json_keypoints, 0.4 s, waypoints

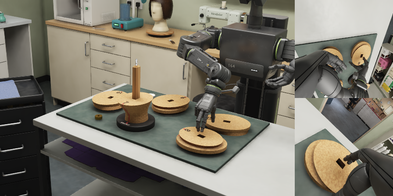R 639 89 939, -2 0 -100, 100 0 -2, 81, tips 13 -11 103, 20 89 104, 6 90 105, -8 33 56, -18 33 50. L 488 256 1131, 64 -77 0, 0 0 100, 45, tips 13 -11 104, 18 -69 106, 3 -69 105, -11 -68 102, -23 -70 92. Base. Camera 1923 733 1591, -76 -54 -36, -59 81 2
{"right": {"points": [641.1, 89.5, 1059.4, 588.9, 89.0, 940.2, 689.5, 89.2, 938.6], "thumb": [12.7, -10.9, 103.0], "index": [20.0, 89.4, 104.2], "middle": [5.6, 90.1, 104.7], "ring": [-8.2, 33.4, 55.6], "little": [-17.8, 33.2, 50.0]}, "left": {"points": [411.1, 348.4, 1131.1, 487.6, 256.0, 1164.1, 487.6, 255.9, 1098.6], "thumb": [13.0, -10.6, 104.1], "index": [18.3, -68.7, 105.8], "middle": [3.2, -68.6, 104.9], "ring": [-10.5, -68.1, 102.2], "little": [-23.2, -70.1, 91.6]}, "base": [0.0, 0.0, 0.000]}

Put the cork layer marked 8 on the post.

{"right": {"points": [635.3, 95.0, 1030.4, 583.2, 94.8, 911.2, 683.8, 94.9, 909.7], "thumb": [12.6, -10.9, 103.0], "index": [19.9, 89.5, 104.4], "middle": [5.6, 90.0, 104.7], "ring": [-8.1, 33.7, 55.6], "little": [-17.6, 33.2, 50.0]}, "left": {"points": [411.2, 348.3, 1130.9, 487.6, 255.9, 1163.8, 487.7, 255.8, 1098.5], "thumb": [13.0, -10.7, 104.1], "index": [18.2, -68.6, 105.8], "middle": [3.2, -68.4, 104.8], "ring": [-10.5, -67.8, 102.1], "little": [-23.1, -70.3, 91.6]}}
